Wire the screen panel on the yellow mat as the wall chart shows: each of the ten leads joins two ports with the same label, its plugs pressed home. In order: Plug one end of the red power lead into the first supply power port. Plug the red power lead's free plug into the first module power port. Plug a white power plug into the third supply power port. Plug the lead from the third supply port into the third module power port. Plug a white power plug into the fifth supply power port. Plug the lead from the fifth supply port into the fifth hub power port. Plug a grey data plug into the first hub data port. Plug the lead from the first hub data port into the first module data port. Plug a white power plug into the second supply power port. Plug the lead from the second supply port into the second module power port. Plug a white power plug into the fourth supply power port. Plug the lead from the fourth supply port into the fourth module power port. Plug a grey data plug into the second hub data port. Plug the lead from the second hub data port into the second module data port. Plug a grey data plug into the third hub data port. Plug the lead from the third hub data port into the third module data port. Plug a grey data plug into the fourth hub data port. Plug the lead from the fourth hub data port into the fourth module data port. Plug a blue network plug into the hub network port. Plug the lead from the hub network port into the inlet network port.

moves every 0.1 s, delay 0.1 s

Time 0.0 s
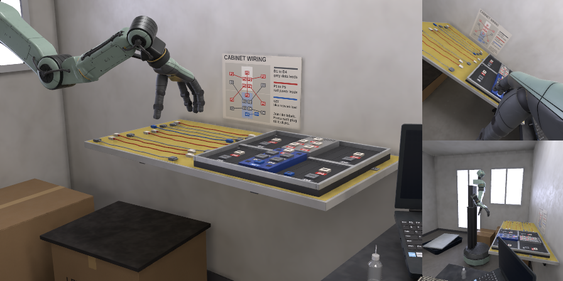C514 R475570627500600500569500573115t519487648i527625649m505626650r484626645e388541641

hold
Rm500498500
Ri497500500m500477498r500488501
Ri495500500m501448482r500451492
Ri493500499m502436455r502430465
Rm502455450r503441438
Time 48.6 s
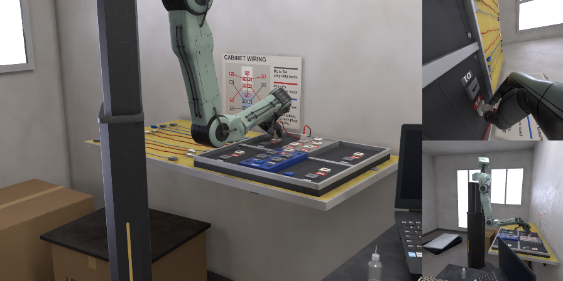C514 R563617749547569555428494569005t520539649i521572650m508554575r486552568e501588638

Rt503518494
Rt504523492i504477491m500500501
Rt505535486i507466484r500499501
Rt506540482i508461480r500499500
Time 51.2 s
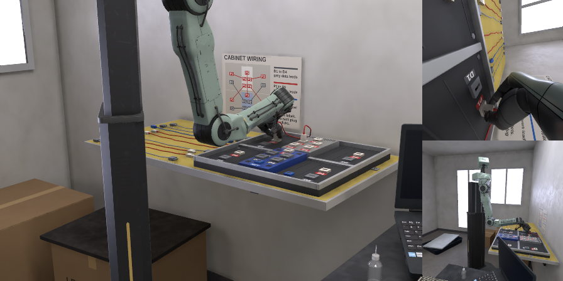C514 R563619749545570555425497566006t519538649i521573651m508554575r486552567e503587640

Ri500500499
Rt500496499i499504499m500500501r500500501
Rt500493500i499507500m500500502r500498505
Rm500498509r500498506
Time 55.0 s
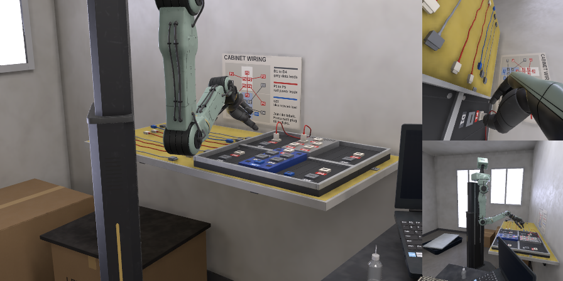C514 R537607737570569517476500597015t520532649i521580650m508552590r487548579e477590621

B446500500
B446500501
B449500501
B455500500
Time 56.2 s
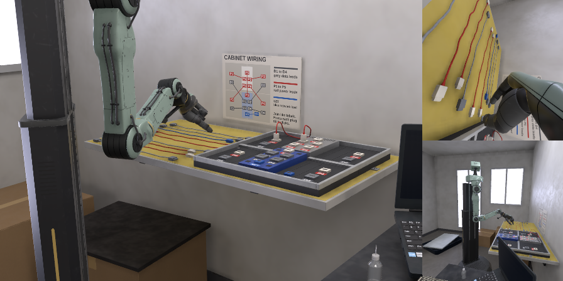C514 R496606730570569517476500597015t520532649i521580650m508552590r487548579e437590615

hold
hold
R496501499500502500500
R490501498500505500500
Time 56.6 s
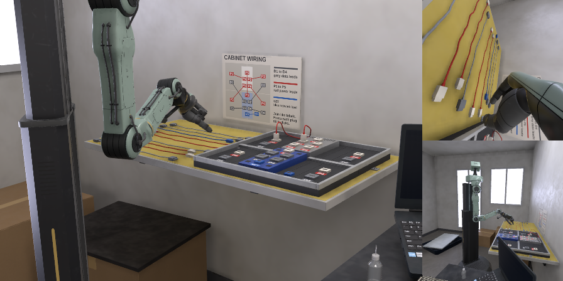C514 R496606730571569517476500597015t520532649i521580650m508552590r487548579e437590615

R487501497500509500500
R486502497500512499500
R486504498499515499500
R485504498499516499500
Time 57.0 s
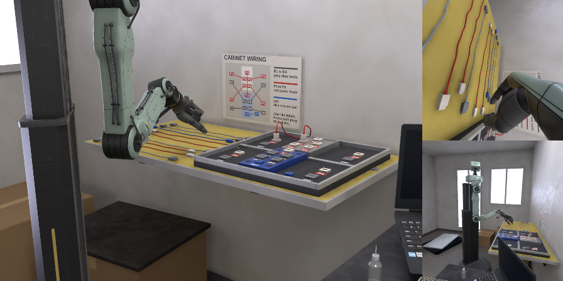C514 R491607728572568508489500599015t520532649i521580650m508552590r487548579e437590614

R484504498500517499500
R484504498500518499500
R484504498499517500500
R485505497499517500500
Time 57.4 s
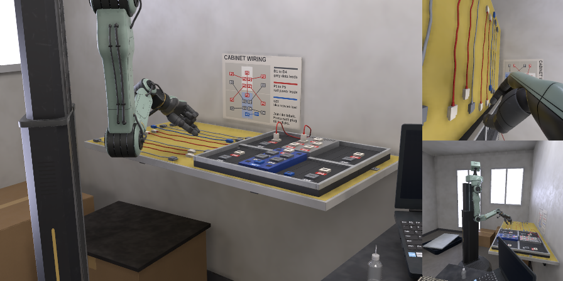C514 R484609726573567489515500599015t520532649i521580650m508552590r487548579e438590620

R486506497500517499500
R487507497500517499500
R489510497499518500500
R493512497499517500500
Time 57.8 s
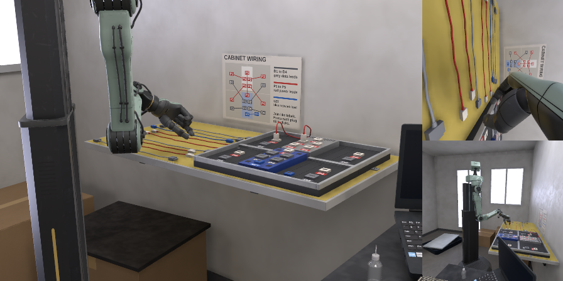C514 R478611724569567470540500592015t520532649i521580650m508552590r487548579e437589629

R497513497499515499500
R501513497499513500500
R503512497500509500500
R504511497500505500500
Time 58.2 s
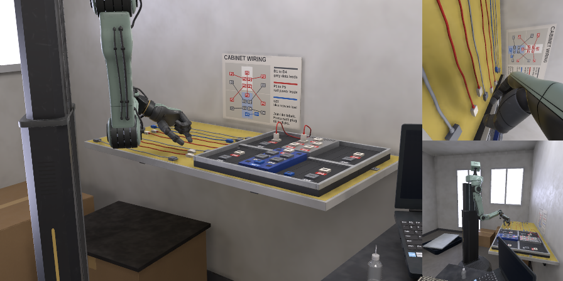C514 R476617722560566454560500580015t520532649i521580650m508552590r487548579e435588637

R503508498
R501504499
hold
R500501500
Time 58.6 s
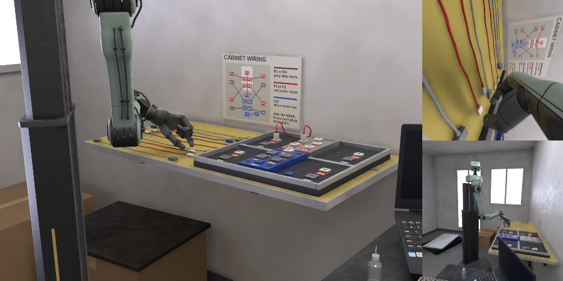C514 R477620721558566452564500577015t520532649i521580650m508552590r487548579e435587638

hold
hold
hold
R503502497
R506505494
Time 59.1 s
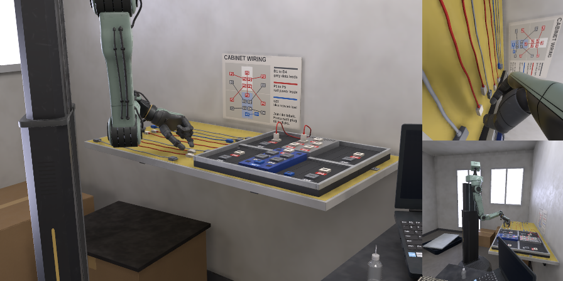C514 R477621721558566452564500577015t520532649i521580650m508552590r487548579e435587638

R506511495500501500500
R503515497
R501514499
R500510500
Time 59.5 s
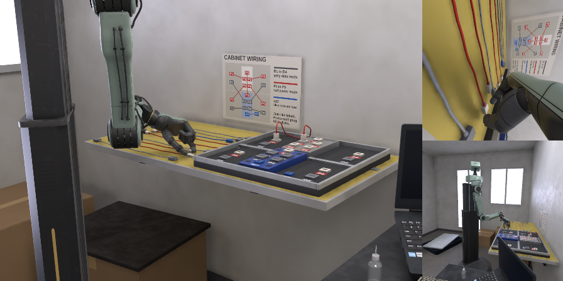C514 R479626719558566451565500576015t520532649i521580650m508552590r487548579e436588637

R500506500
R500504500
hold
hold
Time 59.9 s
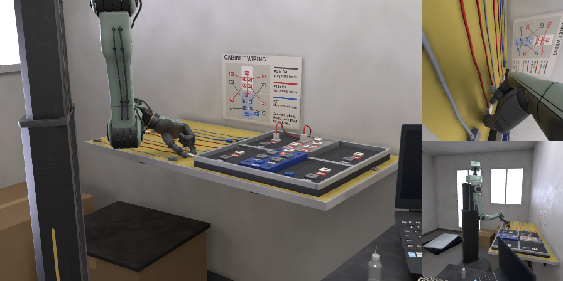C514 R479628719558566451565500576015t519532649i520580650m508552590r487548579e436588636

Rt500502500i500499500
Rt501506500i501496500
hold
Rt501505500i501495500
R500503499t501505500i501494500
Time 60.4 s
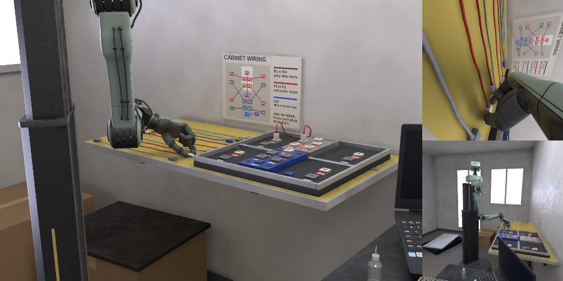C514 R479628719558566452565499576011t519536649i520579650m508552590r487548579e436588636

Rt501505500i501494500
Rt500505500i501492500
Rt500505500i501491499
Rt500505500i501489499
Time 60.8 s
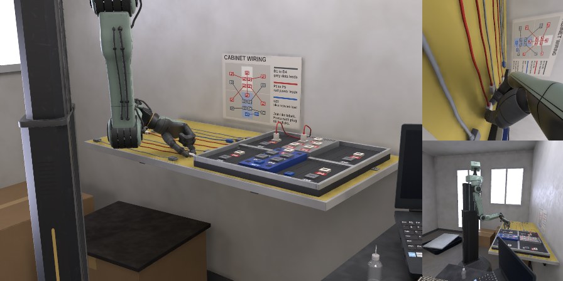C514 R479628720558566452564499576005t519541649i520577652m508552590r487548579e436588636

Rt501504498i502490497
Rt502510496i503484495m500500497r500500497
Rt502517494i504477492m500499496r500500496
R500503498t502517494i504476492
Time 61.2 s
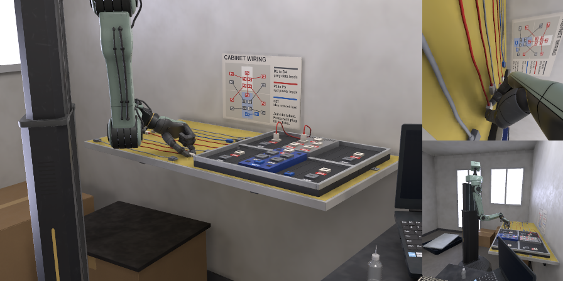C514 R479628720558566452564499576002t520543648i520576651m508552588r487548578e436588636

R500498498m500500496r500500497
R501491497m500500496r500500497
R504481495t501514496i503481494m500500496r500500497
R508475491501501501500t501509497i502487496m500500496r500501497
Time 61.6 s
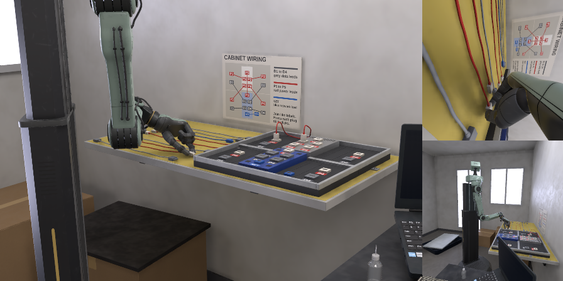C514 R479626719558566452564500576002t520542648i521574651m508552584r487548574e436588636

R518473482505504501500i502488496m500500496r500501497
R527474473509507500500t501512497i502487496m500500496r500501497
R530478470512509500500t501515496i502486496m500501497r500501497
R529482471513510500500t502517495i503484495m500501498
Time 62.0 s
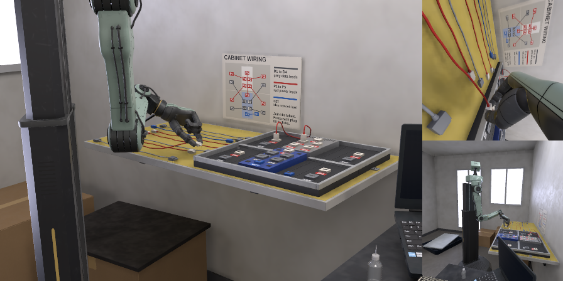C514 R488614710553571455570493571003t519541649i521573651m508552578r487550570e438589629

R528484472514511500500t502518494i503482494m500502498r500501498
R528486472514511500500t502519493i503480493r500502499
R528486472514511500500
R528487472514511500500t502518494
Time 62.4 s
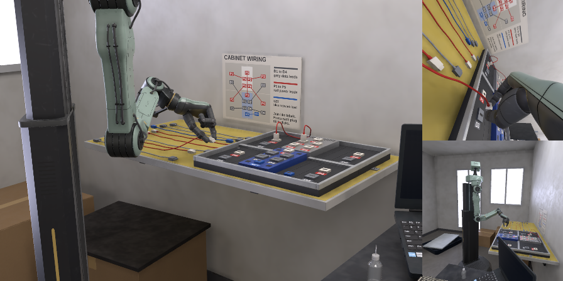C514 R500607698545581464581480556003t519542648i521574651m508554576r487551567e438590619

R528487471514510500500
R528487471514510500500
R527487471515511500500
R528488472515511500500
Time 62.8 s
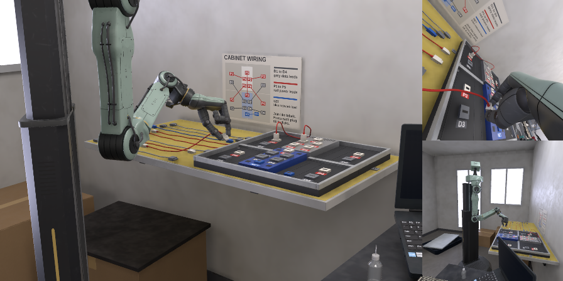C514 R511603687539588474588472539003t519542648i521574651m508554576r487552567e436590610

R529488472514511500500
R529488473514511500500
R530489474514511500500
R532489475514511500500
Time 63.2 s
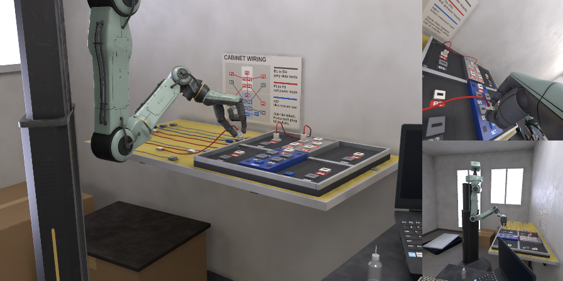C514 R525597674534594491593467514003t519542648i521574651m508554576r487552567e432589608

R534489478515511500500
R535491480514511500500
R537492486514510500500
R538494492514511500500
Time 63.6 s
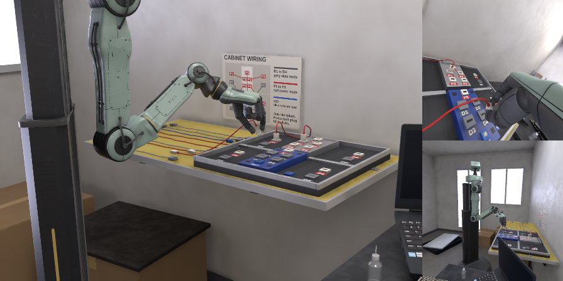C514 R540592665532594507594468492003t519542648i521574651m508554576r487552567e433590612

R538497503514511500500
R536500513515511501500
R530503523515511501500t503518494
R524507530514511500500
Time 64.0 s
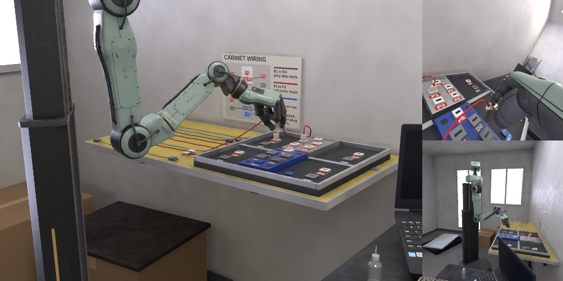C514 R556591668533591523592475469003t519542648i521574651m508554576r487552567e443590619

R519509534514511500500
R516509535515510501500
R514510536515510501500
R514511535515510501500
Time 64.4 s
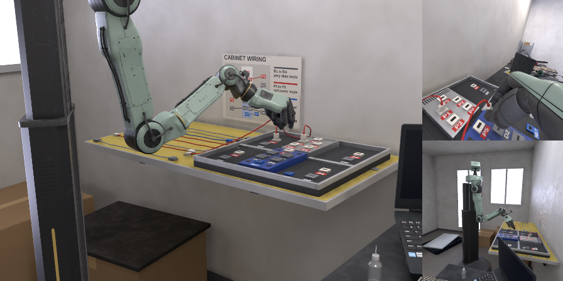C514 R565595684537585537585485450003t519542648i521574651m508554576r487552567e452588626

R515513537514510501500
R516516538513510500500
R515520533510507500500
R512522525506504500500
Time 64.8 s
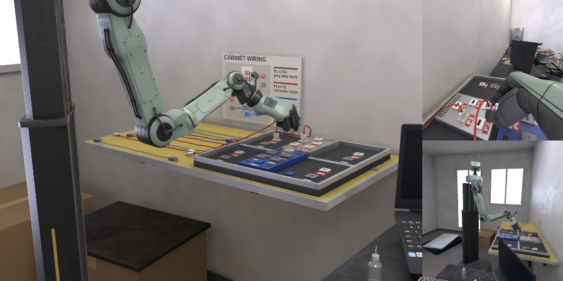C514 R572601700543577548577497436003t519542648i521574651m508554576r487552567e459586635

R507520515
R503516506
R501509502
R500504500t504516495i503483494
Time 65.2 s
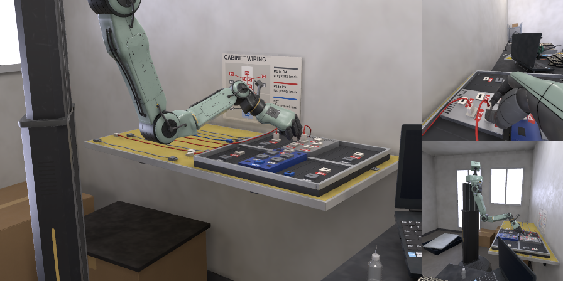C514 R575609706544575549575500434003t519542648i521574651m508554576r487552567e462584639

Rt503510497i502488497
Rt502509498i501490498
hold
hold
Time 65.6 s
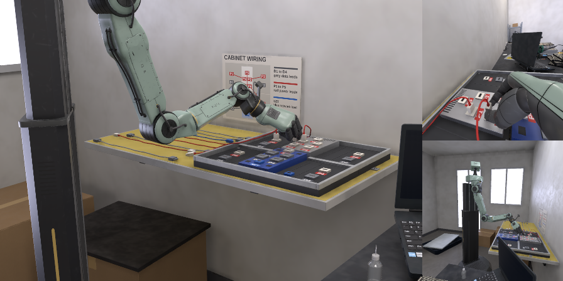C514 R575610706544575549575500434004t521541649i521574651m508554576r487552567e462584638

hold
hold
hold
R500500501
hold
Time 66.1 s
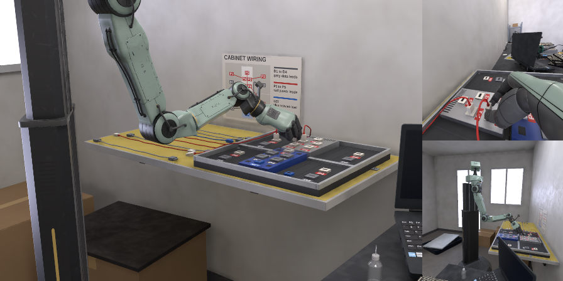C514 R575610707544575549575500434004t521541649i521574651m508554576r487552567e462584638

hold
hold
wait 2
R499502500500502501500
R498504501500503501500
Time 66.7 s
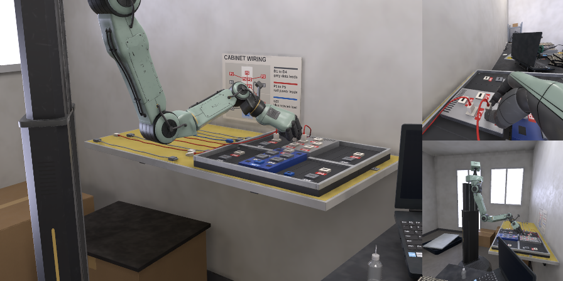C514 R574610707544575549575500434004t521541649i521574651m508554576r487552567e462584639

R498503501
R499502500
R499503500
R500503500
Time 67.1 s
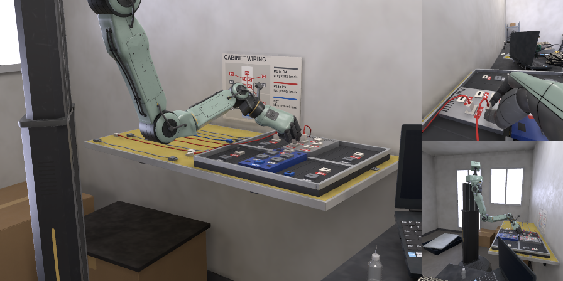C514 R574611707544576548573500432004t521541649i521574651m508554576r487552567e462584639

R500503500
R500503501
R500503501
Rt500512496i502488496
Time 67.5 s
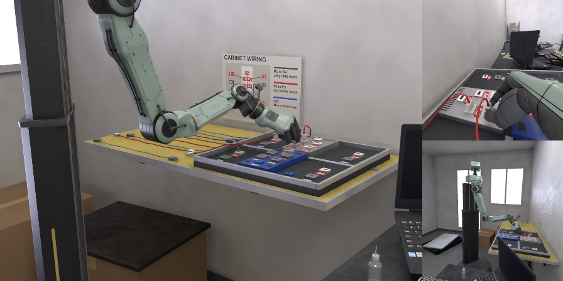C514 R574612707544576548573500432004t521541649i521574651m508554576r487552567e462584639

Rt500513496i502486496
Rt500515495i502484495
Rt501517494i503482494
Rt501518494i503481493
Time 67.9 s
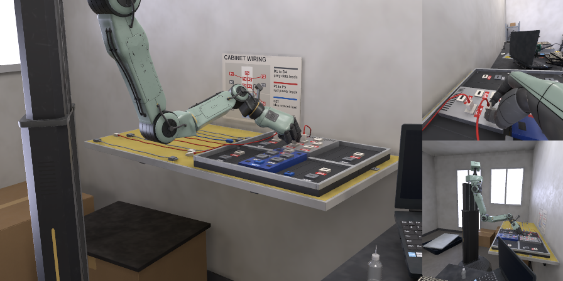C514 R574612707544576548573500432003t520542649i521574651m508554576r487552567e462584639

Rt501519494i503480493
Rt501518494
Rt502523492i504476492m500500501
R500500500499501500500t504535485i507464484r500499501
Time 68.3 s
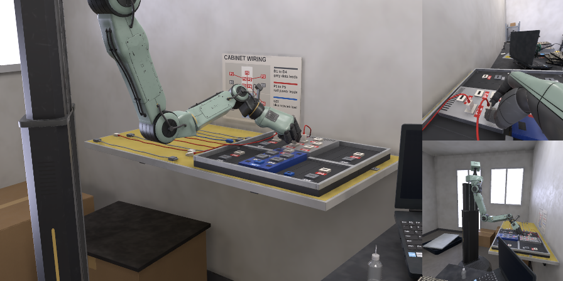C514 R574612707544576548573500432003t520542649i521574651m508554576r487552567e462584639

R500500500499501499500t504540481i508459480
Rt504538482i508461481r499500500
Rt503531487i506468486m500500498r500501498
R500501500t502523491i504475490r500501498
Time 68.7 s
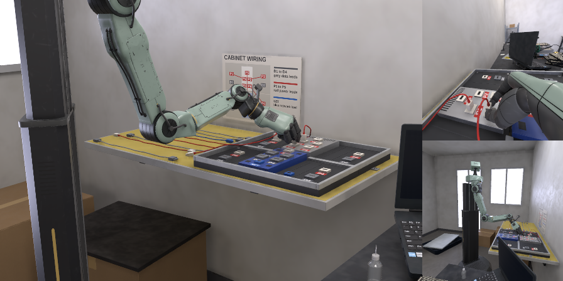C514 R574612707545576547573499432002t520543648i521573651m508554576r486551568e462584639

R501503500t502519494i504479493
R501505501t502521493i504477492
R501507501t502526490i505473489m500500501r500500501
R501510501t503530488i505469487
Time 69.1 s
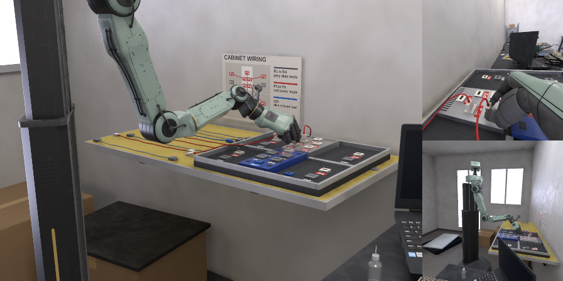C514 R574613707546575547573499432003t520542649i521573651m509554574r486552566e462584639

R501511501t503534486i506466485
R501510501t504537483i506462482
Rt505541480i508459479
hold
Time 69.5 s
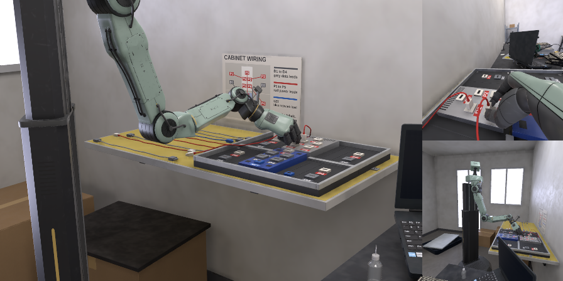C514 R574614707546575547573499432002t521542648i521573651m509554575r486552567e462584639

Rt504539481
R501505501
R500504500
R500503500
R500502500
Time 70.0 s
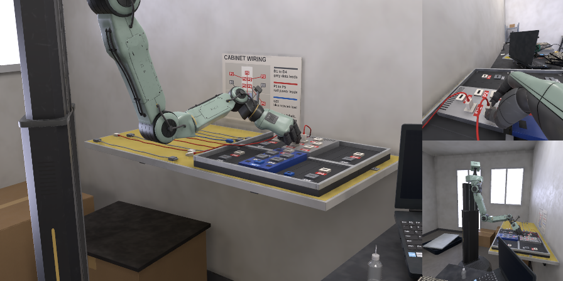C514 R574614707546575547573499432002t521543648i521573651m509554575r486552567e462584639

R500501500
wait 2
Rt502521492i504478492
R500501500t501500500i500499500
R499500500t500499500i500501500
hold
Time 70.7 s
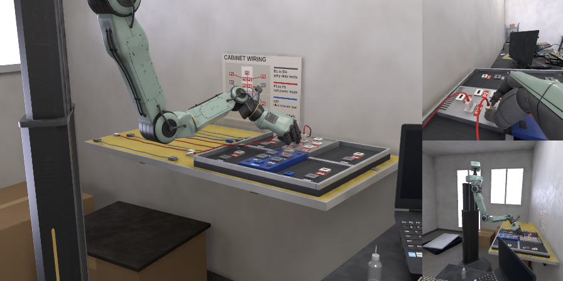C514 R574614707545576547573499432004t521541649i521575651m509554575r486552567e462584639

R500499500t500500499i500500499
R499499499t500499500
Rt499495500i499503499m500500501r500500501
R500499500t499491500i499506499m500500502r500498505
Rt499494500m500498508r500499506
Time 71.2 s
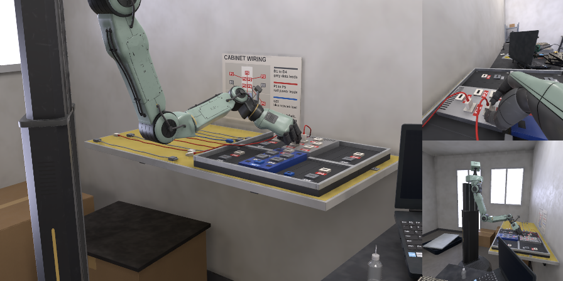C514 R574614707545576547573499432007t520540648i521577651m509554575r486552567e462584639

Ri500501500m500499505r500499506
R500499499t500499500i500499500m500497506r500499506
R497494497m499498505r500498505
R493489494r500498504
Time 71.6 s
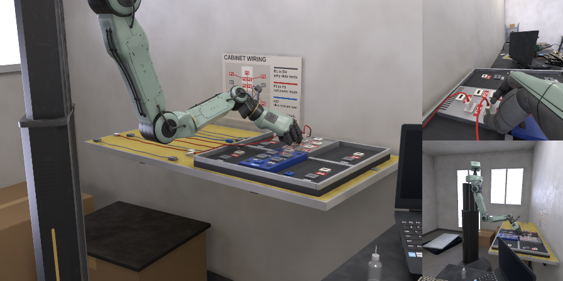C514 R574614707545576547573499432015t519533648i520581650m509553582r486551574e462584639

R491481491
R488476491500499500500m500501502
R480480495499493500500m500501502r500500501
R472488500499487500500m500501502
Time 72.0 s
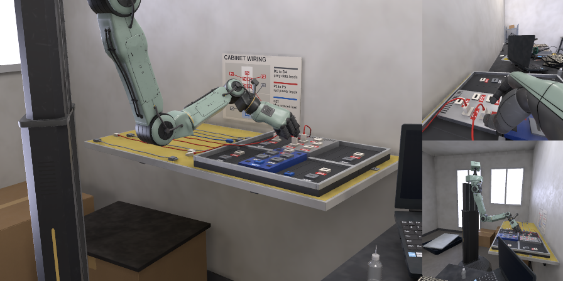C514 R570606703545576547573499432014t519532648i520581650m508550586r486548579e459586636

R471493501499484500500m500501502
R474496501499482500500
R477498502499481500500
R478499502499481500500m500501501
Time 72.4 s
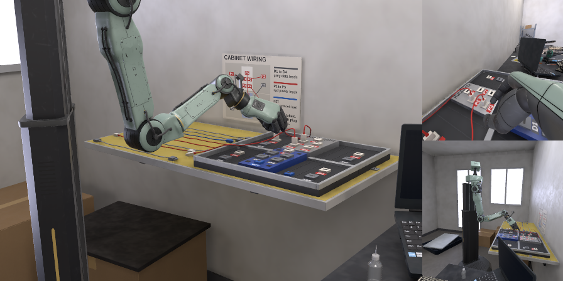C514 R557602704533577555587497451015t519532648i520581650m508552589r486548580e451588628

R477499502499482500500
R477498502499482500500
R477498503499482500500
R478499502499482501500
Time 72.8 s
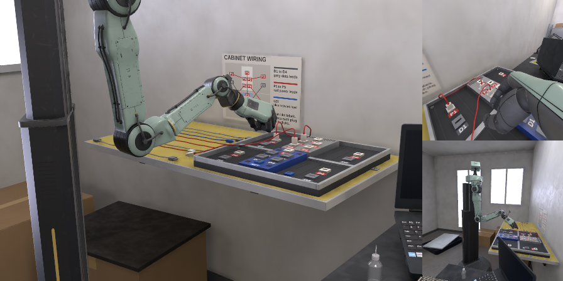C514 R546601705517578560597496477015t519532648i520581650m508552590r486548580e444589622

R478499503499482501500
R477499503499482500500
R477499503499481500500
R477499503499481501500
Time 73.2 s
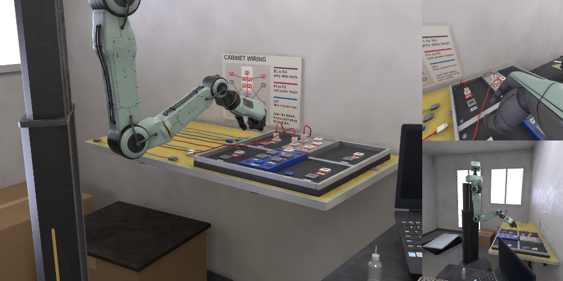C514 R537601706502579561600497501015t519532648i520581650m508552590r486548580e441590618

R477500503499482501500
R478500503498482500500
R477500504498482500500
R477500504499482501500
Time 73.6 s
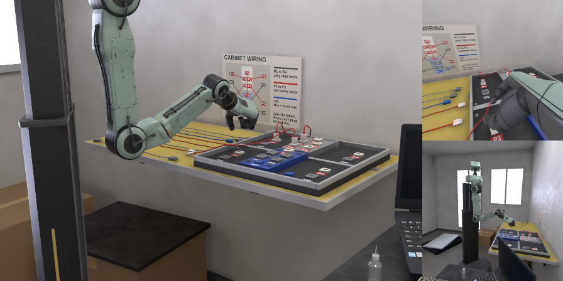C514 R525601707486580558596497528015t519532648i520581650m508552590r486548580e440590617

R477500504499482501500
R478500504499481501500
R477501504498481501500
R477502505498482501500
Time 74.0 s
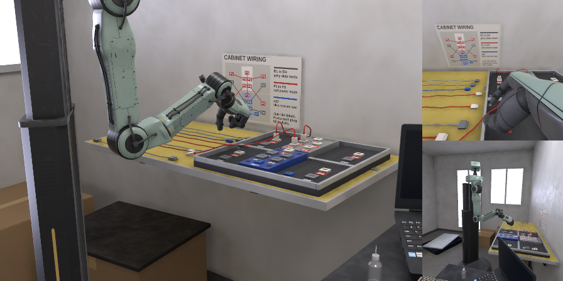C514 R514600709471582550584497554015t519532648i520581650m508552590r486548580e441590618

R477503505499482501500
R477505505499482501500
R478510505499483500500
R480514506499486500500
